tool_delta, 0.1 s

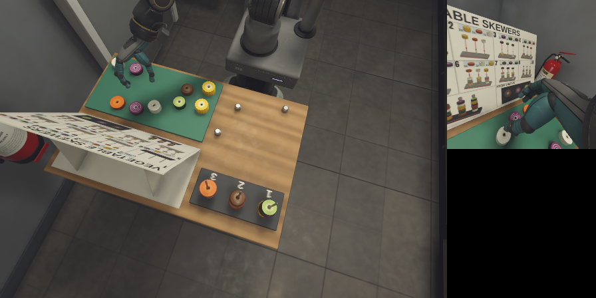R -220 522 383, 10 92 -38, -97 0 -26, 52, tips 13 7 105, 18 72 106, 4 71 105. Base. Camera 690, 1 94 34, 100 -1 0

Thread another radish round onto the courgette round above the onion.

R442529487498500505501t500500500i500500500m500499500 B500500500
